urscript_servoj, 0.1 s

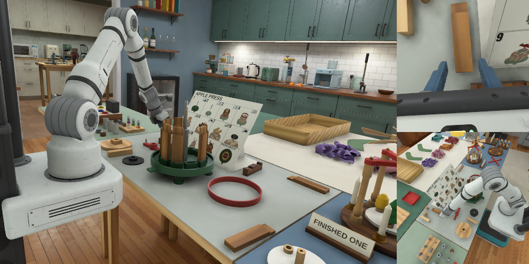R joints -37 39 106 -59 20 89, 590 322 55, 50 2 -87, 3 -100 0, 52. Torso joints 409. Base. Camera -151 -797 428, 63 73 -26, 77 -63 7
servoj([-0.6495, 0.6766, 1.8439, -1.0331, 0.3437, 1.5617])
rq_move(135)
set_torso([0.409])
set_base([0.000, 0.000, 0.0000])

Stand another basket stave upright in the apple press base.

servoj([-0.6415, 0.7294, 1.8267, -1.1234, 0.3224, 1.6509])
set_base([0.000, 0.000, 0.0001])
